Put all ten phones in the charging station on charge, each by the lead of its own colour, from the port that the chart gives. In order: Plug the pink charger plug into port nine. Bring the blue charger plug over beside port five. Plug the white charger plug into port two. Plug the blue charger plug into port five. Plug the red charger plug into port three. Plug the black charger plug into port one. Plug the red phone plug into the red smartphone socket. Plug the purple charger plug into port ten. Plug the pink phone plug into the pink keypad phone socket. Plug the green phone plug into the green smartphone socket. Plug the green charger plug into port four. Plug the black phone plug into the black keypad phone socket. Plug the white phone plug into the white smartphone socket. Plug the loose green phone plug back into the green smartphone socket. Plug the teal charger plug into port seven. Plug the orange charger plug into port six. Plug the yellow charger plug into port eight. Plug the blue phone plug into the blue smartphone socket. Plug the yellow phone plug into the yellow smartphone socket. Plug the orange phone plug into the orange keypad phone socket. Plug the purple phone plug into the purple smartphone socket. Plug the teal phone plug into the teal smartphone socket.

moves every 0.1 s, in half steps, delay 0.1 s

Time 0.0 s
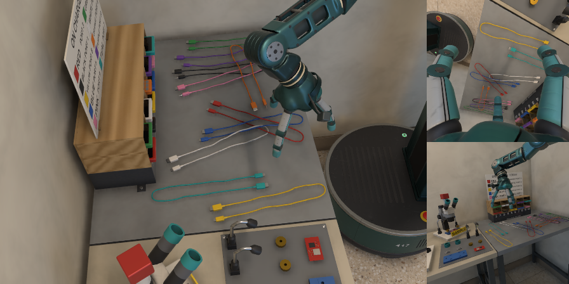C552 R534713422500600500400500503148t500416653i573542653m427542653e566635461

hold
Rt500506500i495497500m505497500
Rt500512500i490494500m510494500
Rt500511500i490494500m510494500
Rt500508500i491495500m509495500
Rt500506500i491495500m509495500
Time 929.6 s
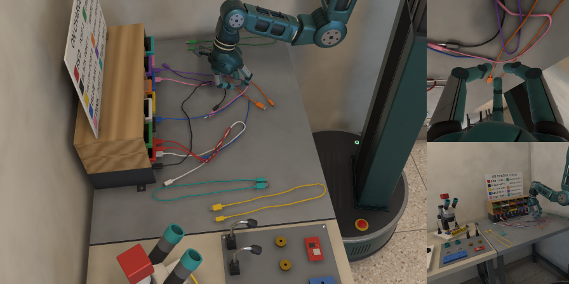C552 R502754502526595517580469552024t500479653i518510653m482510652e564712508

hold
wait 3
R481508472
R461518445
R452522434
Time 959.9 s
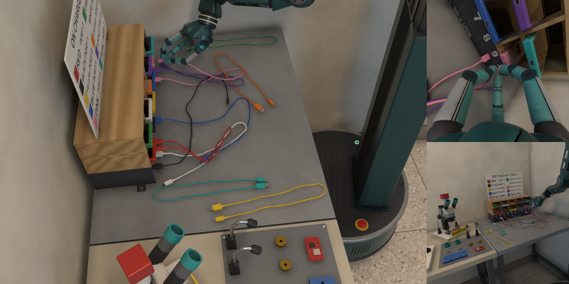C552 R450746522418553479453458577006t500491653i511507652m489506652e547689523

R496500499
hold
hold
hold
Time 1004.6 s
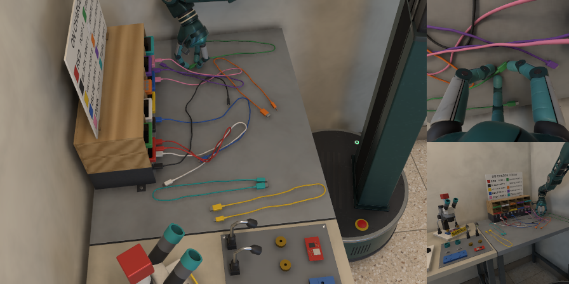C552 R469765538497600497425500566023t500484653i524514653m487508652e516684531

R501506498i500500498
Ri501501498
Ri502501499
Ri502501500
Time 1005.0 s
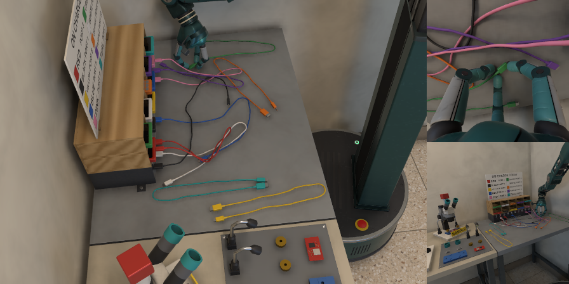C552 R469766538498600498425500567023t500484653i525514651m487508652e515683531

Ri502501502
Ri499500502
Ri497498501
Ri496497501
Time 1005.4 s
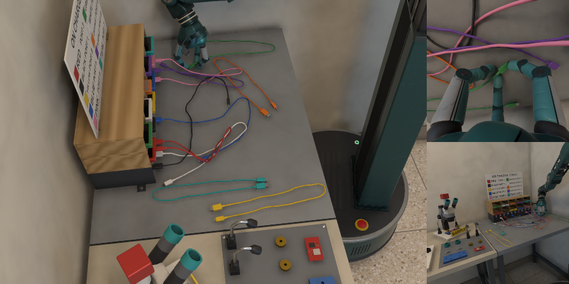C552 R469766538498600498425500567024t500484653i526515652m487508652e515683531

Ri495497501
hold
Ri497498500
Ri499499498
R502502501i501501498
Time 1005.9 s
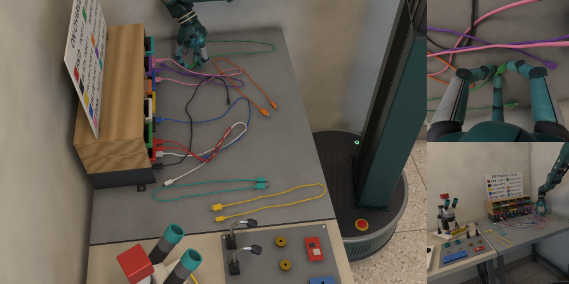C552 R468766538497600498425500566022t500484653i524514654m487508652e515683531

R502500501i504502498
Ri505503499
Ri503502500
Ri500500501
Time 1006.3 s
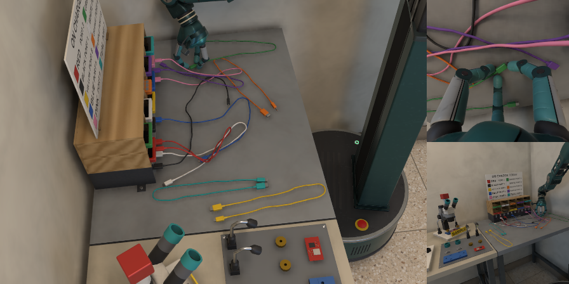C552 R469766538498600498425500567025t500484653i527516651m487508652e515683531

Ri498499501
hold
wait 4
R502496501
R504496501
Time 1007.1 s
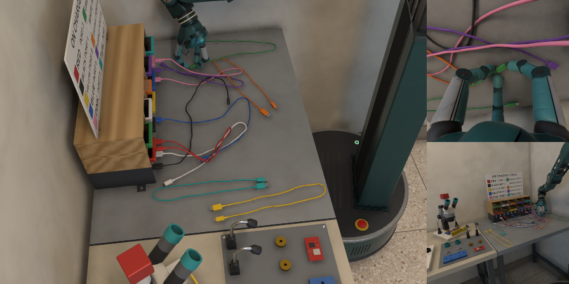C552 R469766538498600498425500567024t500484653i526515652m487508652e515684531

hold
R502504501
hold
R500504500
